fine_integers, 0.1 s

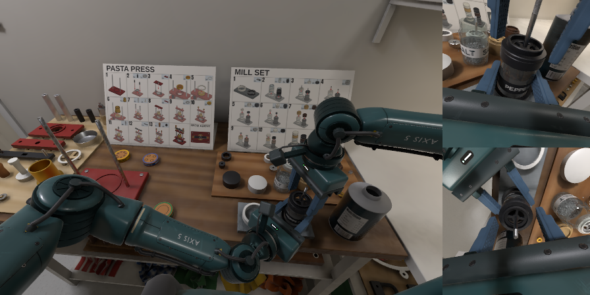R 330 -275 111, 0 0 -100, 100 5 0, 64. L 329 -276 55, 42 -89 -18, -90 -43 0, 51. Base. Camera 112 -22 493, 74 -20 -64, -26 -97 0
32995,-27471,11120,-21657,-22696,37,6386,32940,-27563,5539,16868,-10606,14065,5080,0,0,0

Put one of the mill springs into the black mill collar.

32994,-27470,15220,-21666,-22712,32,6386,32946,-27533,5539,16865,-10599,14056,4113,-4,-6,0
